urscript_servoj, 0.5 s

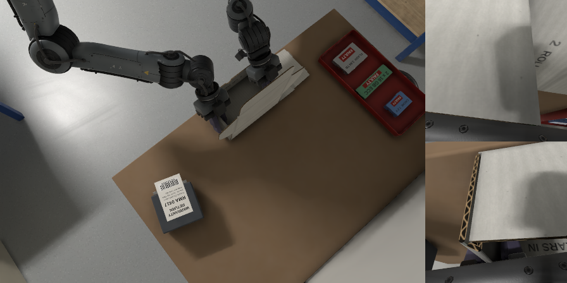R joints 22 21 -55 87 -1 -68 55, 536 -103 28, 54 -8 -84, -1 99 -10, 17. L joints 8 6 -34 85 21 -56 15, 552 99 24, 60 1 -80, 0 100 1, 7. Torso joints 570. Base. Camera 730 -296 939, -18 15 -97, 63 78 0
servoj([0.3812, 0.3680, -0.9604, 1.5237, -0.0184, -1.1839, 0.9572]) # right
rq_move(210) # right
servoj([0.1384, 0.1056, -0.5955, 1.4766, 0.3619, -0.9714, 0.2695]) # left
rq_move(236) # left
set_torso([0.570])
set_base([0.000, 0.000, 0.0000])

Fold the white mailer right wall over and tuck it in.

servoj([0.4061, 0.3655, -1.0307, 1.4688, 0.0367, -1.1563, 0.9634]) # right
rq_move(216) # right
servoj([0.1366, 0.1094, -0.6018, 1.4796, 0.3664, -0.9725, 0.2669]) # left
rq_move(235) # left
